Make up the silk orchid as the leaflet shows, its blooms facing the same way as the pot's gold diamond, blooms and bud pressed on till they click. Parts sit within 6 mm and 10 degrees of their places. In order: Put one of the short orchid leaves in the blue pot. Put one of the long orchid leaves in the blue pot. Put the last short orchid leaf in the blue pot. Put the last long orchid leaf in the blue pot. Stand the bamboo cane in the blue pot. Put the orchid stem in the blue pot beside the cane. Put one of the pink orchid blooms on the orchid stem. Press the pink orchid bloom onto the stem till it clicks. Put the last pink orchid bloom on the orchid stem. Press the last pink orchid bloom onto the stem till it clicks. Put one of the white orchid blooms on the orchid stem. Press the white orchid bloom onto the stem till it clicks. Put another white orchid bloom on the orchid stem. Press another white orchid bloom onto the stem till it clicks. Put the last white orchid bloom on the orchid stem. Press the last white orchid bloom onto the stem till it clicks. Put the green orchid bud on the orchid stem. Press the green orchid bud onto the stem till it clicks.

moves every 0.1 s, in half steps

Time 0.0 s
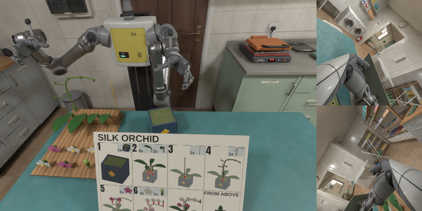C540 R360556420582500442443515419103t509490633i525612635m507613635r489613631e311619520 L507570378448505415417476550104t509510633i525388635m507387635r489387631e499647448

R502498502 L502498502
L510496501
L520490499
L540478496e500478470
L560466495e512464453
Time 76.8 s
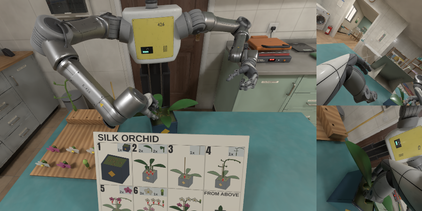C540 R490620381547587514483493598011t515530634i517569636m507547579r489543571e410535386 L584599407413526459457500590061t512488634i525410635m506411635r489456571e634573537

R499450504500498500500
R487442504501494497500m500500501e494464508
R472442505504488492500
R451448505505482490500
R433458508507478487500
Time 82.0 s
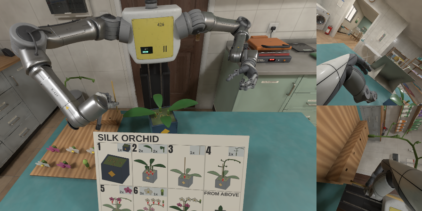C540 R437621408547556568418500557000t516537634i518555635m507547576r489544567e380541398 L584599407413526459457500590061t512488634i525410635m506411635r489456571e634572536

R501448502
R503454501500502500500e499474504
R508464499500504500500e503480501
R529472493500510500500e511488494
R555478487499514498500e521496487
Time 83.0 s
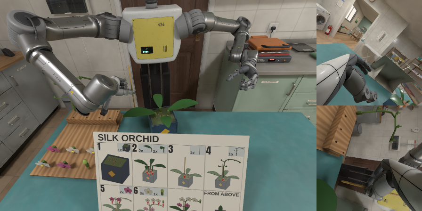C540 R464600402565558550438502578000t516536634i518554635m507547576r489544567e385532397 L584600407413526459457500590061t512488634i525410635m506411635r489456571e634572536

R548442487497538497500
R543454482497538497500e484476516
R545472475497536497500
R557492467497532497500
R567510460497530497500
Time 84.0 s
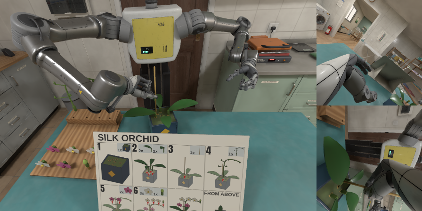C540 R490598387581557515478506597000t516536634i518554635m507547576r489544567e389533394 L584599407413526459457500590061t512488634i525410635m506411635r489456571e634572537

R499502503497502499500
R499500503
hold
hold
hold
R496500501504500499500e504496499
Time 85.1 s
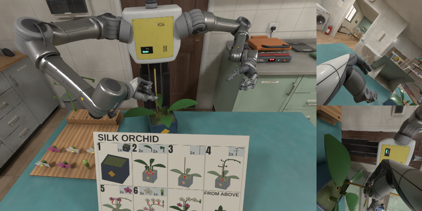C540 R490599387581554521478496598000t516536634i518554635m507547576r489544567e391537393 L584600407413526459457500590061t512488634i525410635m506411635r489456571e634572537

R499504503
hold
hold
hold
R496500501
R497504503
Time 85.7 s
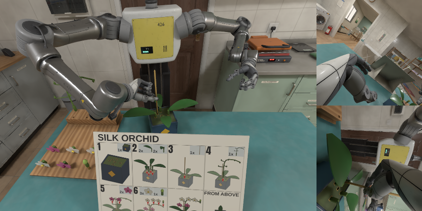C540 R490600387582553521478495597000t516536634i518554635m507547576r489544567e391538392 L584600407413526459457500590061t512488634i525410635m506411635r489456571e634572537

R497506503
R497508503
R498508501
R499508503
R497508503
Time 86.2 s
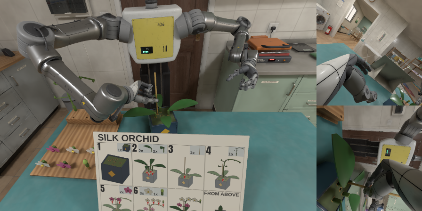C540 R491603387582553521478494597000t516536634i518554635m507547576r489544567e391539392 L584600407413526459457500590061t512488634i525410635m506411635r489456571e634572537

R497508503
hold
hold
hold
R497502503
R497506503
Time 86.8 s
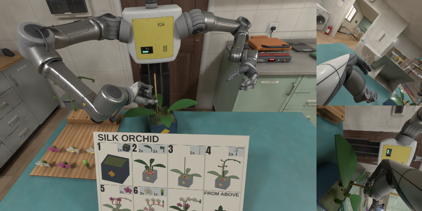C540 R490604387582553521478494597000t516536634i518554635m507547576r489544567e391540392 L584599407413526459457500590061t512488634i525410635m506411635r489456571e634572537

R498508501
R498508501
R497510503
R497510503
R497510503502500499500
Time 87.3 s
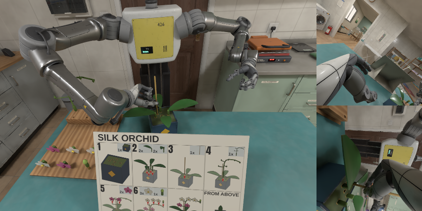C540 R490607387582553521478494597000t516536634i518554635m507547576r489544567e391542392 L584599407413526459457500590061t512488634i525410635m506411635r489456571e634572537

R498510501
R498512501
R498512501
R497510503
R497510503
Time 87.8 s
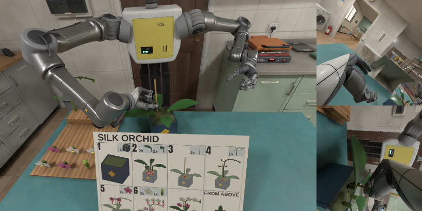C540 R490610387582553522478494597000t516536634i518554635m507547576r489544567e392544391 L584600407413526459457500590061t512488634i525410635m506411635r489456571e634572537

R499510503
R499510503
hold
hold
hold
Rt501503500
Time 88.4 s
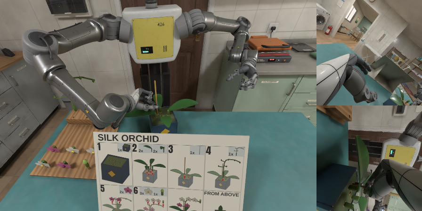C540 R490612387582553522478494597000t516536634i518554635m507547576r489544567e392546391 L584599407413526459457500590061t512488634i525410635m506411635r489456571e634572537

R498502501t500501500i500501500
Rt500499500
hold
Rt500500499i499503501
Rt500500499i499504501
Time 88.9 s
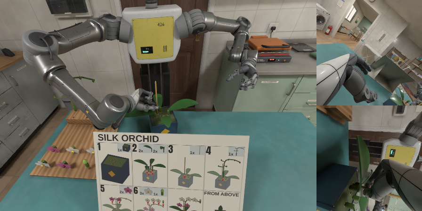C540 R490612387582553522478494597001t516534634i518554635m507547576r489544567e392546391 L584599407413526459457500590061t512488634i525410635m506411635r489456571e634572537

Rt500496500i499508502
Rt499492500i498515501m500500502r500499502
Ri498515500m500500503r500499503
Rt500497500i499509499m500500504r500499503
Rt500501500i500503499r500500502
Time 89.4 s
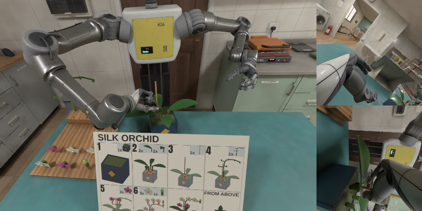C540 R490612387582553522478494597014t515527634i516569636m507547579r489543570e392546391 L584599407413526459457500590061t512488634i525410635m506411635r489456571e634572537

Rt500502500
Rt501503500r500500501
hold
R494494500t501503500
R485490498
R476484497t501502500e489486506
R467480502e482480510
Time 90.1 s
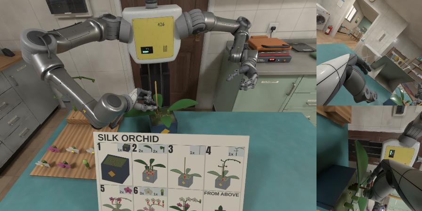C540 R488610386582553522478494597009t515532634i517568635m507547580r489543571e391544392 L584599407413526459457500590061t512488634i525410635m506411635r489456571e634572537

R452472509
R435462519
R417450524
R406446528
R402444529500500500500e431456560
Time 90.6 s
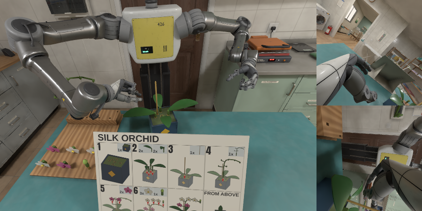C540 R470600390582553521479494598008t516532634i517568635m507547580r489543571e376536402 L584599407413526459457500590061t512488634i525410635m506411635r489456571e634572536

R401444531501502502500e434454565
R401444533499502503500
R401446533499504503500
R401448533499506504500
R400448534499508504500
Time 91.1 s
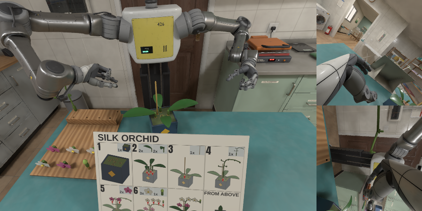C540 R445586398582555516484495599008t516532634i517568635m507547580r489543571e357526423 L584599407413526459457500590061t512488634i525410635m506411635r489456571e634572536

R400450534499508504500
R400454534500510506500
R397460533498512507500
R395464533498512507500
R391472534499512509500
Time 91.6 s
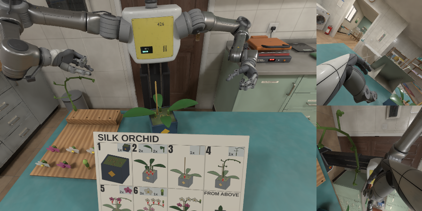C540 R418575406580559506495497600008t516532634i517568635m507547580r489543571e344522449 L584599407413526459457500590061t512488634i525410635m506411635r489456571e634572536

R391480532499514509500
R390496530497516509500
R394510529497516509500
R405524526499512509500
R422536518
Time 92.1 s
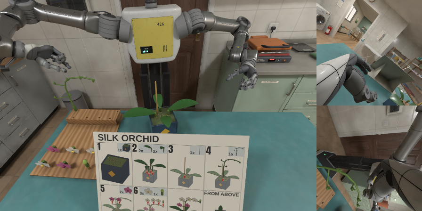C540 R390575413576565494509500600008t516532634i517568635m507547580r489543571e340523471 L584599408413526459457500590061t512488634i525410635m506411635r489456571e634572536

R444540509501502504500
R470532505
R489520504
R499508503
hold
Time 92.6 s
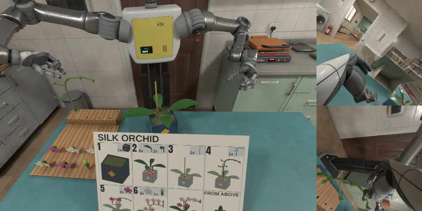C540 R382582414575566493510499600008t516532634i517568635m507547580r489543571e340524471 L584599407413526459457500590061t512488634i525410635m506411635r489456571e634572536

hold
hold
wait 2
R503498501
R504498501
hold
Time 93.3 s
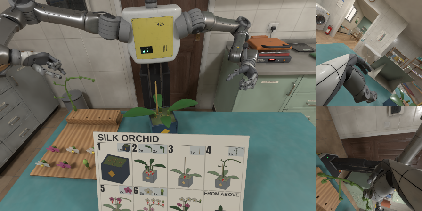C540 R383582414575566493510499600008t516532634i517568635m507547580r489543571e340524471 L584599407413526459457500590061t512488634i525410635m506411635r489456571e634572536

hold
hold
R506504500
R512510498
R516518499
R518524498
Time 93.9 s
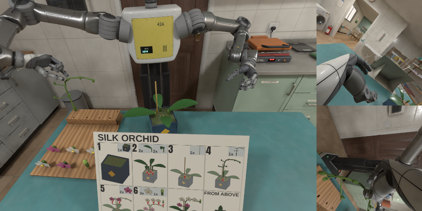C540 R386585413575566493509499600008t516532634i517568635m507547580r489543571e340524470 L584599407413526459457500590061t512488634i525410635m506411635r489456571e634572536

R517522501
R511514503
R505506503
R503502501
hold
hold
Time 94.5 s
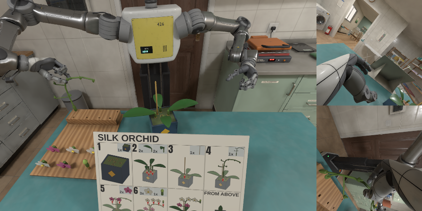C540 R388588413575566493509499600008t516532634i517568635m507547580r489543571e340524468 L584599407413526459457500590061t512488634i525410635m506411635r489456571e634572536

R499500503
hold
R499500503
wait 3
Rt500502500i500497500
Rt500504500i500495500
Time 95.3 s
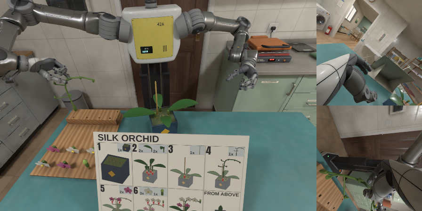C540 R387589413575566493510499600007t516533634i517567636m507547580r489543571e340524468 L584599407413526459457500590061t512488634i525410635m506411635r489456571e634572536

hold
Rt501504500i501495500
Rt501504500i501495500
Ri501495500
Rt500503500i500495500
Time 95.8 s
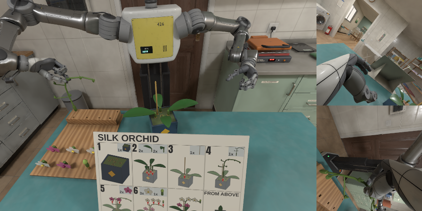C540 R387589413575566493510499600000t517539634i518560636m507547580r489543571e340524468 L584599407413526459457500590061t512488634i525410635m506411635r489456571e634572536

Ri500495499
Rt500503499r500500499
Rt501508497i502492497m500500497r500500497
Rt501509497
Rt501510497i502492497m500500496r500500497
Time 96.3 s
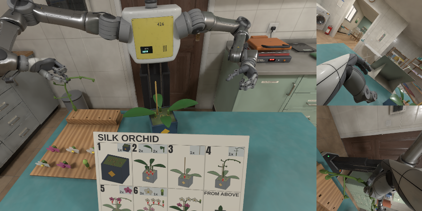C540 R387589413575566493510499600000t517540634i519558636m507547577r489543568e340524468 L584599407413526459457500590061t512488634i525410635m506411635r489456571e634572536

Rt501509498i501492497m500500497r500500497
Rt501509498m500500497r500500497
Rt501508498m500500497r500500497
hold
Rt501508497m500500497r500501497
R501492502
R501478502t501508497m500500497r500501497
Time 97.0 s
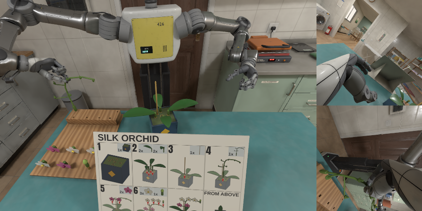C540 R387588413575566493509499600000t517540634i518558636m507547571r489544563e340524468 L584599407413526459457500590061t512488634i525410635m506411635r489456571e634572536

R501464502
R501452504t501508498m500501497r500501498
R503450503
R504456501
R518460496
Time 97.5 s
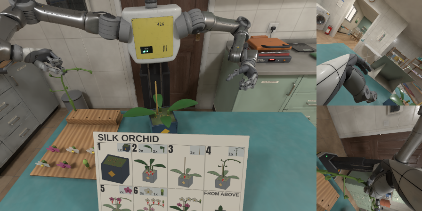C540 R388577413575566493510500600000t517540634i518558636m507548568r489545560e340523471 L584599407413526459457500590061t512488634i525410635m506411635r489456571e634572536

R537458490
R560450483
R581442477499498498500
R592440471
R595440468499496498500
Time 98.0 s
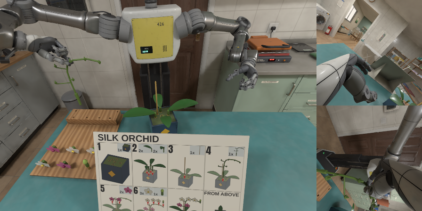C540 R404564407575566494509500600000t517540634i518558636m507548568r489545560e341522463 L584599407413526459457500590061t512488634i525410635m506411635r489456571e634573536

R596444465499496498500
R597448463499496498500e526482423
R599452462499496498500e532478421
R601452462499496498500e539478416
R602456459499496498500e544480415
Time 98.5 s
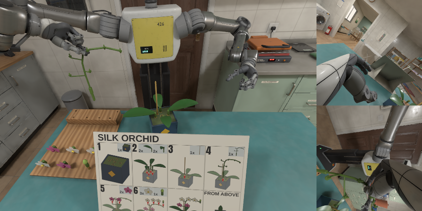C540 R430551397575566497504499600000t517540634i518558636m507548568r489545560e348517443 L584599407413526459457500590061t512488634i525410635m506411635r489456571e634573536

R602462459497496499500e551480415
R604466459497496497500e557482415
R604470459499496496500e565482414
R605474461499494498500
R607478460497494499500
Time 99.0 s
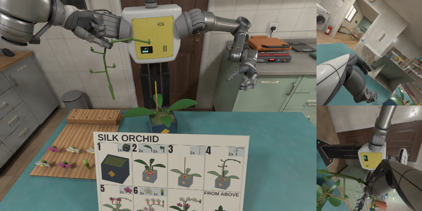C540 R457543386575566501499499600000t517540634i518558636m507548568r489545560e364512421 L584599407413526459457500590061t512488634i525410635m506411635r489456571e634572536

R610484463497494497500
R611492465499494496500e592492425
R611500471499492498500e595496430
R612508477497492499500e597500436
R606518490497490499500e590506446
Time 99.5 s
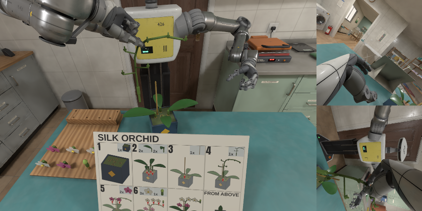C540 R486541378575566507491500600000t517540634i518558636m507548568r489545560e388511402 L584599407413526459457500590061t512488634i525410635m506411635r489456571e634572536

R594530504497490499500e577512457
R571538519497490497500e555516468
R550540532497492497500
R529536537499494498500
R512526530499494498500
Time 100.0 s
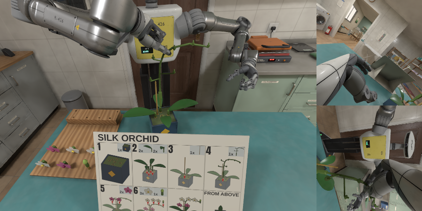C540 R504551383575565513482501598000t517540634i518558636m507548568r489545560e401514394 L584600407413526459457500590061t512488634i525410635m506411635r489456571e634572537

R502516518
hold
hold
hold
hold
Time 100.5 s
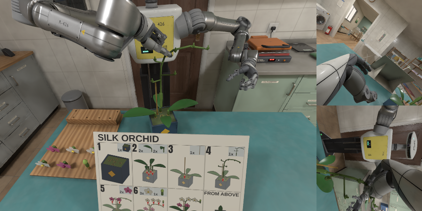C540 R505553385575565514481501598000t517540634i518558636m507548568r489545560e401515394 L584600407413526459457500590061t512488634i525410635m506411635r489456571e634572537

hold
R495500504
hold
R495498504
hold
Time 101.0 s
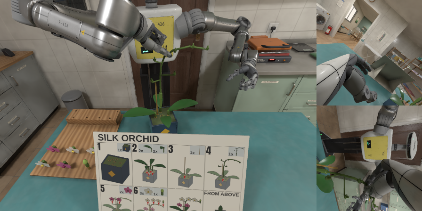C540 R505553385575565514481501598000t517540634i518558636m507548568r489545560e400515394 L584599407413526459457500590061t512488634i525410635m506411635r489456571e634572537

hold
R498508501
R497520499499502498500
R496528499499504498500
R496530499
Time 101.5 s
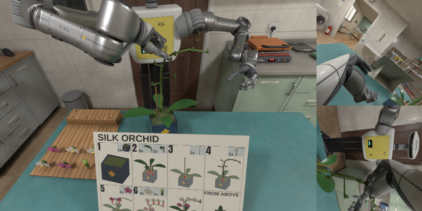C540 R505556385575564513482501598000t517540634i518558636m507548568r489545560e399517394 L584600407413526459457500590061t512488634i525410635m506411635r489456571e634572536

R496530501
R497530503
R497526503
R497522503
R497512503
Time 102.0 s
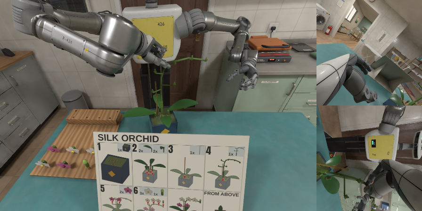C540 R504564385576564513482501598000t517540634i518558636m507548568r489545560e399521393 L584600407413526459457500590061t512488634i525410635m506411635r489456571e634572537

R497504503498502501500
hold
hold
hold
R498500501
